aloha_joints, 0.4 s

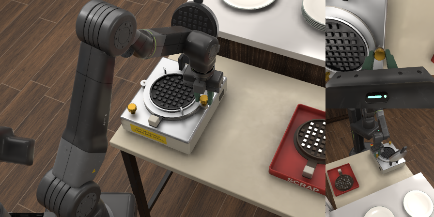R joints 32 42 84 0 54 166, 458 -328 882, 0 0 -100, -32 -95 0, 29. Torso joints 423. Base. Camera -493 -367 2047, 61 11 -78, 6 -99 -9
[0.564, 0.729, 1.466, 0.002, 0.948, 2.897, 0.26, 0.423, 0.000, 0.000, 0.000]

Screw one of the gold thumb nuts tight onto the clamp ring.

[0.565, 0.729, 1.467, 0.006, 0.942, 2.916, 0.42, 0.423, 0.000, 0.000, 0.000]
